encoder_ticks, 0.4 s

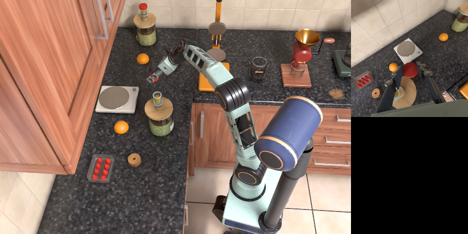R joints 11 15 -37 95 -137 -46 -58, 543 -333 291, 61 -11 -78, -17 -98 0, 46. Torso joints 378. Base. Camera 66 735 1445, 21 -58 -78, -96 -29 -4
2173,2222,1627,3132,490,1520,1392,46,378,0,0,2048

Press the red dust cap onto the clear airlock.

2115,2114,1634,3207,414,1513,1408,37,378,0,0,2048
